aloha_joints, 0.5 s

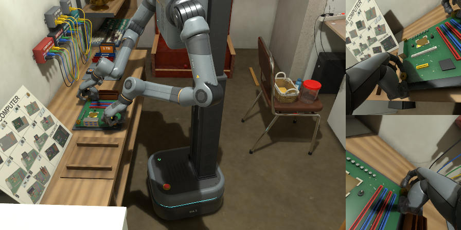R joints 25 32 -70 96 -3 -75 95, 506 -82 29, 0 -1 -100, 95 -30 1, 14, tips 16 24 108, 26 66 109, 6 44 69, -13 40 61. L joints -11 38 -49 115 -20 -62 71, 392 154 30, 0 0 -100, -99 -13 0, 14, tips 16 -25 107, 26 -66 109, 6 -44 69, -13 -40 61. Torso joints 762. Base. Camera 365 1248 872, -18 -78 -60, -97 23 0
[-0.197, 0.659, -0.853, 2.006, -0.357, -1.087, 1.244, 0.14, 0.016, -0.025, 0.107, 0.026, -0.066, 0.109, 0.006, -0.044, 0.069, -0.013, -0.040, 0.061, 0.443, 0.566, -1.215, 1.667, -0.053, -1.308, 1.650, 0.15, 0.016, 0.024, 0.108, 0.026, 0.066, 0.109, 0.006, 0.044, 0.069, -0.013, 0.040, 0.061, 0.762, 0.000, 0.000, 0.000]

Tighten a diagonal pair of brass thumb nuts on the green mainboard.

[-0.162, 0.180, -0.761, 1.753, -0.596, -1.698, 1.824, 0.00, 0.019, -0.038, 0.103, 0.025, -0.055, 0.104, 0.006, -0.044, 0.073, -0.013, -0.040, 0.065, 0.710, 0.875, -1.479, 1.721, 0.331, -0.526, 0.908, 0.08, 0.017, 0.029, 0.108, 0.026, 0.063, 0.109, 0.006, 0.044, 0.074, -0.013, 0.040, 0.066, 0.763, 0.000, 0.000, 0.000]
